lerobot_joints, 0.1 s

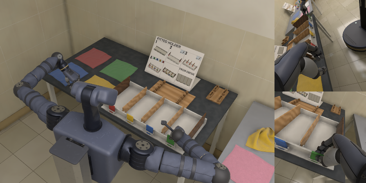R joints 75 80 -98 133 -144 46 -88, 451 -246 90, 8 36 -93, 98 -18 1, 1, tips 14 37 124, 23 53 125, 6 53 125, -10 43 56, -22 42 51. L joints 73 78 -68 80 123 -94 -86, 449 450 184, 0 0 -100, 2 100 0, 26, tips 15 -27 124, 23 -68 125, 6 -67 125, -10 -40 66, -21 -39 59. Torso joints 680. Base. Camera -564 -505 1336, 68 33 -66, 45 -89 2
{"right_j1.pos": 75.5, "right_j2.pos": 79.9, "right_j3.pos": -98.2, "right_j4.pos": 132.6, "right_j5.pos": -144.2, "right_j6.pos": 46.2, "right_j7.pos": -88.3, "right_grip.pos": 1, "right_thumb_x.pos": 14.4, "right_thumb_y.pos": 37.3, "right_thumb_z.pos": 124.2, "right_index_x.pos": 22.7, "right_index_y.pos": 52.5, "right_index_z.pos": 125.4, "right_middle_x.pos": 6.2, "right_middle_y.pos": 53.3, "right_middle_z.pos": 124.9, "right_ring_x.pos": -10.0, "right_ring_y.pos": 42.7, "right_ring_z.pos": 56.0, "right_little_x.pos": -22.0, "right_little_y.pos": 42.0, "right_little_z.pos": 50.6, "left_j1.pos": 73.2, "left_j2.pos": 77.9, "left_j3.pos": -67.7, "left_j4.pos": 80.5, "left_j5.pos": 122.8, "left_j6.pos": -93.6, "left_j7.pos": -86.4, "left_grip.pos": 27, "left_thumb_x.pos": 14.7, "left_thumb_y.pos": -26.6, "left_thumb_z.pos": 124.1, "left_index_x.pos": 23.3, "left_index_y.pos": -67.5, "left_index_z.pos": 125.2, "left_middle_x.pos": 6.5, "left_middle_y.pos": -66.9, "left_middle_z.pos": 125.1, "left_ring_x.pos": -10.1, "left_ring_y.pos": -39.9, "left_ring_z.pos": 66.0, "left_little_x.pos": -21.0, "left_little_y.pos": -39.0, "left_little_z.pos": 59.4, "t1.pos": 679.6, "forward.pos": 0.0, "left.pos": 0.0, "turn_left.pos": 0.0}

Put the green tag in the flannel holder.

{"right_j1.pos": 75.8, "right_j2.pos": 79.7, "right_j3.pos": -98.2, "right_j4.pos": 131.9, "right_j5.pos": -143.1, "right_j6.pos": 45.6, "right_j7.pos": -88.9, "right_grip.pos": 0, "right_thumb_x.pos": 17.0, "right_thumb_y.pos": 58.2, "right_thumb_z.pos": 115.4, "right_index_x.pos": 20.5, "right_index_y.pos": 40.8, "right_index_z.pos": 120.4, "right_middle_x.pos": 5.4, "right_middle_y.pos": 43.6, "right_middle_z.pos": 120.0, "right_ring_x.pos": -10.2, "right_ring_y.pos": 43.0, "right_ring_z.pos": 55.9, "right_little_x.pos": -21.6, "right_little_y.pos": 42.0, "right_little_z.pos": 50.5, "left_j1.pos": 73.2, "left_j2.pos": 77.8, "left_j3.pos": -67.7, "left_j4.pos": 80.4, "left_j5.pos": 122.8, "left_j6.pos": -93.6, "left_j7.pos": -86.4, "left_grip.pos": 27, "left_thumb_x.pos": 14.6, "left_thumb_y.pos": -26.7, "left_thumb_z.pos": 124.1, "left_index_x.pos": 23.2, "left_index_y.pos": -67.9, "left_index_z.pos": 125.1, "left_middle_x.pos": 6.4, "left_middle_y.pos": -66.9, "left_middle_z.pos": 125.1, "left_ring_x.pos": -10.2, "left_ring_y.pos": -40.1, "left_ring_z.pos": 65.8, "left_little_x.pos": -20.7, "left_little_y.pos": -39.1, "left_little_z.pos": 59.4, "t1.pos": 679.6, "forward.pos": -0.1, "left.pos": 0.0, "turn_left.pos": 0.0}
